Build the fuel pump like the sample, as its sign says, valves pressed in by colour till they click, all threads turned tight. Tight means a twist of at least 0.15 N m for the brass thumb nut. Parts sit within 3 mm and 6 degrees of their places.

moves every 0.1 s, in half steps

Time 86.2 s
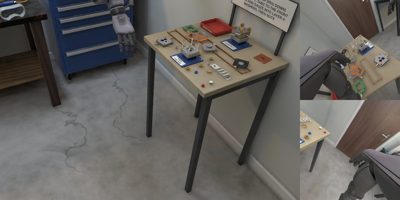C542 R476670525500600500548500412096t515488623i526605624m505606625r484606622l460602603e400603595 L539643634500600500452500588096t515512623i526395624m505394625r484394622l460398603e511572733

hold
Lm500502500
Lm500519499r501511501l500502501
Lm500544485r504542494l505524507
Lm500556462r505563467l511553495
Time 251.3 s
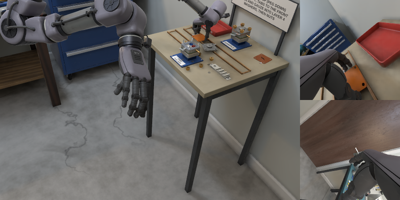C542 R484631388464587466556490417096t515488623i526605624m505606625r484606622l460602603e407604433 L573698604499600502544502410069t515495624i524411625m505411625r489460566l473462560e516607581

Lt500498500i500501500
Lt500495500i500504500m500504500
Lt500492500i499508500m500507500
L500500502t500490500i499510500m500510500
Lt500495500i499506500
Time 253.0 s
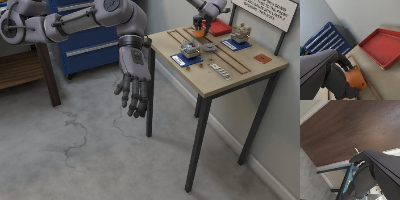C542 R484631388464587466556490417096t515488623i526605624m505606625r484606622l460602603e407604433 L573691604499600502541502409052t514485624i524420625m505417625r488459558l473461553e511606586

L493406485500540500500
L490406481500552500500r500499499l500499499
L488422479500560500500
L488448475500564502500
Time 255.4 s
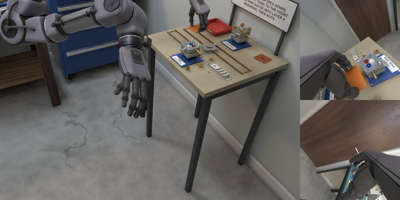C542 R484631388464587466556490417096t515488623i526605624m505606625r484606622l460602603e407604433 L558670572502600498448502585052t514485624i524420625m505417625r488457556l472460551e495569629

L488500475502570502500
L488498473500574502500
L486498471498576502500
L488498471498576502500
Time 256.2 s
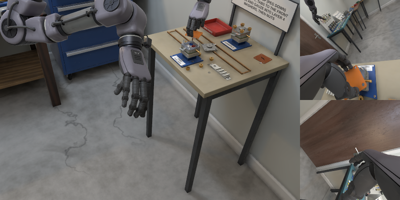C542 R484631388464587466556490417096t515488623i526605624m505606625r484606622l460602603e407604434 L552670560499600497552503585052t514485624i524420625m505417625r488457556l472460551e509580620

L488512473502574500500
L488518477502570500500
L490518481502558502500
L495514484504540502500
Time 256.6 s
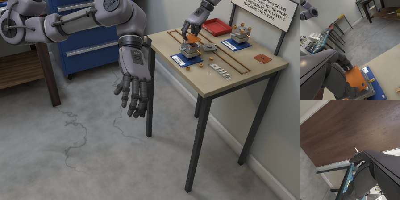C542 R484631388464587465556490417096t515488623i526605624m505606625r484606622l460602603e407604434 L550673556499600497583503556052t514485624i524420625m505417625r488457556l472460551e507597603

L497508492504522502500
hold
hold
hold
hold
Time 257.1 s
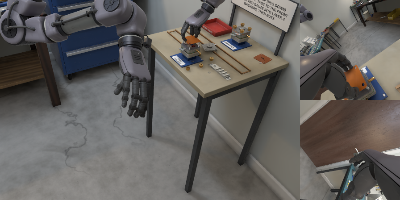C542 R484631388464587466556490417096t515488623i526605624m505606625r484606622l460602603e407604433 L550674555498600499588502548052t514485624i524420625m505417625r488457556l472460551e506601597

L502506502500498498500
L504512504500498496500
L502510504
L502506502
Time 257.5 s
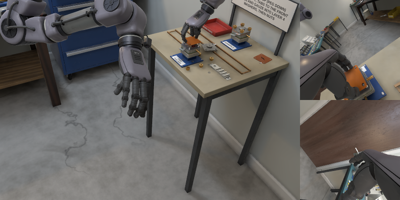C542 R484631388464587466556490417096t515488623i526605624m505606625r484606622l460602603e407604433 L550675555500600499587501549052t514485624i524420625m505417625r488457556l472460551e506601597

hold
L502502500
L500502500
L498502502
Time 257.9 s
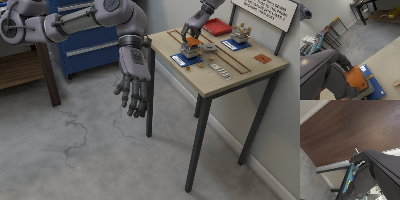C542 R484631388464587466556490417096t515488623i526605624m505606625r484606622l460602603e407604433 L551676555500600499587501549052t514485624i524420625m505417625r488457556l472460551e506601597

L498502500
L498504500
L498504498
hold
L500504498
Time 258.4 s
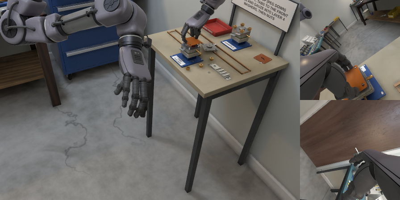C542 R484631388464587466556490417096t515488623i526605624m505606625r484606622l460602603e407604433 L551676555499600499587501549052t514486624i524420625m505417625r488457556l472460551e506601596

hold
L500506498
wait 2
L500502500
L500496500
L500490500
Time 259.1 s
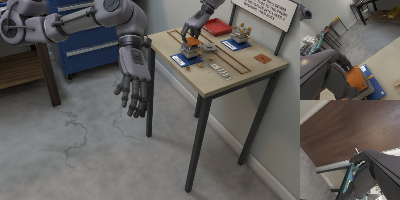C542 R484631388464587466556490417096t515488623i526605624m505606625r484606622l460602603e407604433 L551675555499600499587501549052t514486624i524420625m505417625r488457556l472460551e506601597

L498486500
hold
hold
hold
L502504500
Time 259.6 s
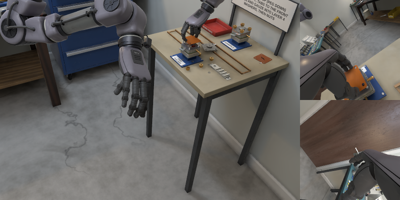C542 R484631388464587466556490417096t515488623i526605624m505606625r484606622l460602603e407604433 L550674555500600499587501549052t514486624i524420625m505417625r488457556l472460551e506601598

L502508498500500498500
L500508498
L500506500
hold
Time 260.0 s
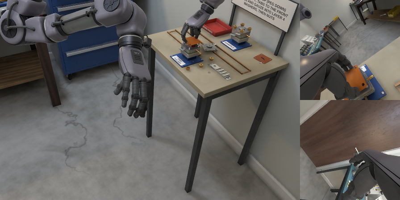C542 R484631388464587466556490417096t515488623i526605624m505606625r484606622l460602603e407604433 L550675555500600499587500549052t515486624i524420625m505417625r488457556l472460551e506601597

L502502500
L500502500
L498502502
hold
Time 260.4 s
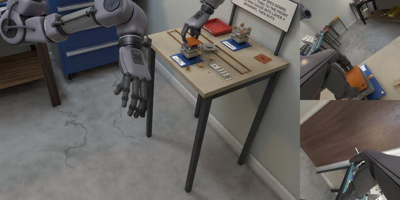C542 R484631388464587466556490417096t515488623i526605624m505606625r484606622l460602603e407604433 L551676555500600499587500549052t514486624i524420625m505417625r488457556l472460551e506601597

L496502500
L498502498
L500502496
hold
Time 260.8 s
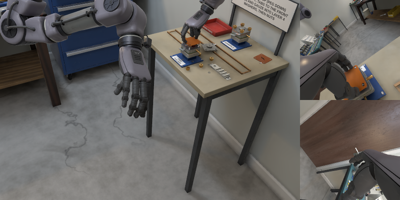C542 R484631388464587466556490417096t515488623i526605624m505606625r484606622l460602603e407604433 L550676555500600499587500549052t514486624i524420625m505417625r488457556l472460551e505602597

L502502500
hold
L502502502
L500502502
hold
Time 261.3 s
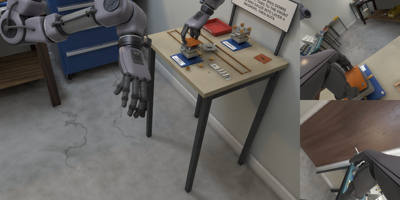C542 R484631388464587466556490417096t515488623i526605624m505606625r484606622l460602603e407604433 L550677555500600499587500549052t514485624i524419625m505417625r488457556l472460551e506602596

hold
L500500502
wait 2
L500510500
L500520500
L500522500
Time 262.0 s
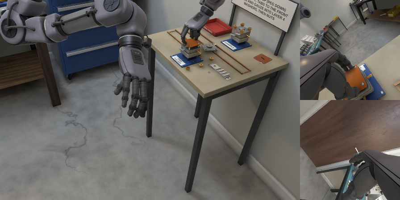C542 R484631388464587466556490417096t515488623i526605624m505606625r484606622l460602603e407604433 L550679555500600499587500549052t514485624i524419625m505417625r488457556l472460551e505602595

L500516500
hold
hold
hold
Lt502485498i500506500m500508499
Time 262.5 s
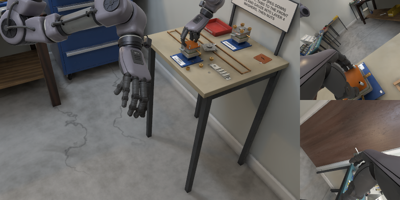C542 R484631388464587466556490417096t515488623i526605624m505606625r484606622l460602603e407604433 L550681555500600499587500549052t514485624i524419625m505417625r488457556l472460551e505603593

Lt501495500i500501500m500503500r500501504l500501503
Lt501505500i500495500m500498500r500501506l500501505
Lt501509500i501494500m500496500r500502509l501502508
Lt500510500i501493500m500495500
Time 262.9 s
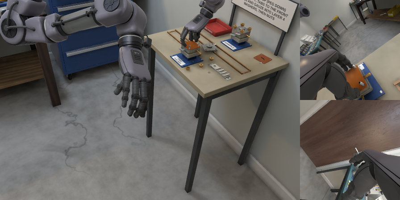C542 R484631388464587466556490417096t515488623i526605624m505606625r484606622l460602603e407604433 L550681555500600499587500549061t515490624i524415626m505414625r489459564l473462558e505603593

Lt500506500i500497500m500497500r500501504
Lt500502500
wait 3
L500496500
L500486500
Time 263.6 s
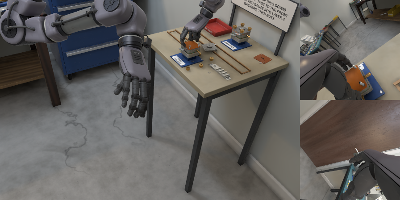C542 R484631388464587466556490417096t515488623i526605624m505606625r484606622l460602603e407604433 L550680555500600499587500549067t515494624i524413626m505412625r489460566l473462560e505603594

L500476500
L500472500
L500478500
hold
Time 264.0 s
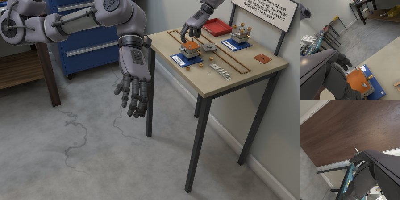C542 R484631388464587466556490417096t515488623i526605624m505606625r484606622l460602603e407604433 L550675555501600499587500549067t515494624i524413626m505412625r489460566l473462560e506601597

hold
L500500500
hold
Li500499500m500501500
Lt500504501i501495501m500513496
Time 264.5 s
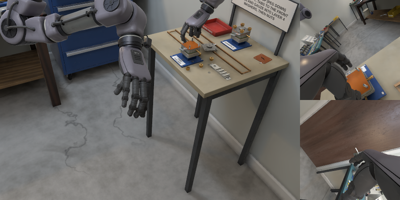C542 R484631388464587466556490417096t515488623i526605624m505606625r484606622l460602603e407604433 L550675555500600499587500549067t515494624i524412626m505413625r489460566l473462560e506601598

Lt500510500i501488500m500533481
Lt500515499i501485499m500539463
Lt500514498i501488498m500530459
hold
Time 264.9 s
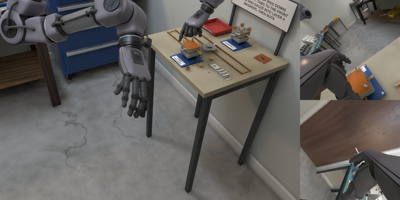C542 R484631388464587466556490417096t515488623i526605624m505606625r484606622l460602603e407604433 L550675555500600499587500549070t515510624i526396625m505455585r489460566l473462560e506601598

hold
Lm500501494
Lm500500495
L502500502500494500500t500497501i499508501
